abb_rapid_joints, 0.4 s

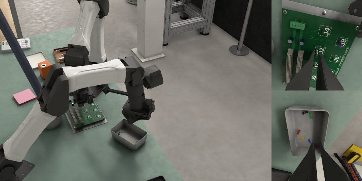R joints 51 44 53 76 94 49, 329 69 79, 13 6 -99, -3 100 6, 12. L joints 77 -9 132 57 90 39, 74 118 36, 1 1 -100, 62 78 1, 10. Camera 720 -691 916, -34 70 -63, 90 44 0
T_ROB_R: MoveAbsJ [51.1,43.9,52.7,76.0,93.6,49.5], vmax, fine, tool0;
T_ROB_R: g_MoveTo 11.6;
T_ROB_L: MoveAbsJ [77.3,-8.7,132.3,56.9,90.5,38.7], vmax, fine, tool0;
T_ROB_L: g_MoveTo 10.2;

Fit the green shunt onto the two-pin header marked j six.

T_ROB_R: MoveAbsJ [51.1,44.8,52.7,76.7,93.7,49.6], vmax, fine, tool0;
T_ROB_L: MoveAbsJ [76.4,-11.4,129.3,61.4,89.8,40.0], vmax, fine, tool0;
